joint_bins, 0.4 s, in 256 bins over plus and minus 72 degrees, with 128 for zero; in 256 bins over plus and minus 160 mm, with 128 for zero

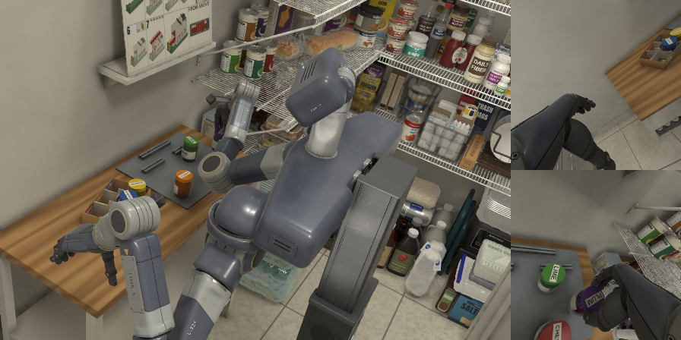R joints -10 61 65 90 -43 -79 -25, 519 -472 136, 0 0 -100, 75 -66 0, 44, tips 15 16 124, 24 74 125, 6 76 125, -10 40 60, -21 40 55. L joints -90 -60 136 131 75 -109 18, 331 343 241, 0 0 -100, -100 0 0, 96, tips 15 12 123, 21 -106 124, 4 -106 125, -13 -107 122, -28 -104 102. Torso joints 592. Base. Camera -226 932 1070, 32 -77 -56, -85 -49 18

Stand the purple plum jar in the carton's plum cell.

116 134 121 132 115 122 140 77 128 128 128 128 128 128 128 128 128 128 129 127 128 129 126 128 128 128 128 128 128 128 255 128 128 128 128 128 128 128 128 128 128 128 128 128 128 128 128 128 128 128
